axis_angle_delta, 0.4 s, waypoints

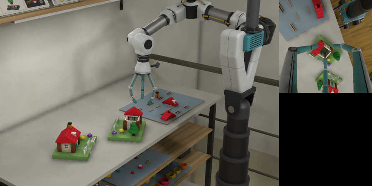R 440 167 163, 2 1 -100, -64 76 0, 59, tips 0 -37 200, 31 18 199, -31 18 199. Base. Camera -882 1676 1001, 62 -69 -37, -75 -66 0

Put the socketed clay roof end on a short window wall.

position: -0.7 -5.1 0.1; rotation: 0.02 0.05 1.00 40.5; gripper: 6.0; thumb: 0.0 0.0 0.0; index: 0.0 0.0 0.0; middle: 0.0 0.0 0.0
base: 0.0 0.0 0.0
